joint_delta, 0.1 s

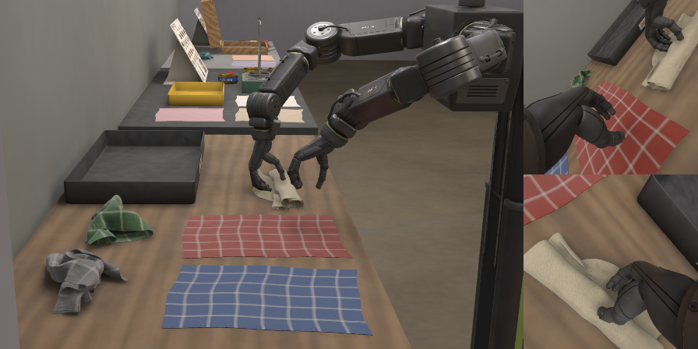R joints 85 17 -118 72 99 -57 47, 511 -56 27, -61 0 -79, 79 13 -60, 35, tips 12 17 104, 17 63 105, 4 66 105, -11 63 102, -23 65 92. L joints 94 63 -122 128 34 -49 74, 449 201 101, 0 0 -100, -96 26 0, 30, tips 13 -18 105, 17 -61 105, 3 -60 105, -11 -61 102, -23 -62 91. Torso joints 807. Base. Camera 617 1782 570, -4 -96 -27, -100 3 1

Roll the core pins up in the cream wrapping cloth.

R515503483526451531558502t501499500i500500500m499501501r500500500l500500500 L500500500500500500500499t500500500i500500500m500500500r500500500l500501500 B500500500
